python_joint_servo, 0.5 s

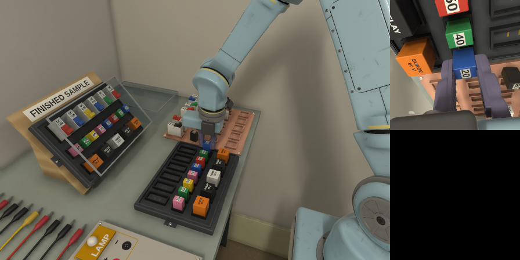R joints 45 33 22 122 -34 35 -105, 431 -198 909, -1 0 -100, 100 3 -1, 21. Torso joints 532. Base. Camera 265 350 1351, 30 -77 -57, -93 -37 1
arm.servo_j([0.792, 0.571, 0.391, 2.131, -0.593, 0.612, -1.832])
arm.gripper.move(0.021)
torso.move(0.532)
base.move(0.000, 0.000, 0.000)

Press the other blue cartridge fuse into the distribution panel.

arm.servo_j([0.760, 0.617, 0.355, 2.133, -0.611, 0.555, -1.783])
arm.gripper.move(0.013)
